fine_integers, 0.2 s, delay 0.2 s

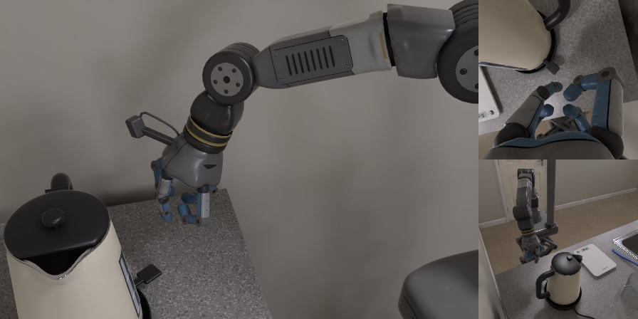R 213 501 134, -1 42 -91, 40 -83 -39, 6, tips 0 0 123, 19 0 91, 0 19 91, -19 0 91. Camera -359 543 665, 77 -19 -61, -24 -97 0
21312,50138,13384,-26526,-5636,-1038,573,0,25,12291,1892,0,9078,0,1938,9092,-1892,0,9078

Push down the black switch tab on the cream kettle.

21360,50590,12285,-27138,-4739,-818,615,0,56,12245,1921,0,9138,0,1979,9158,-1921,0,9138
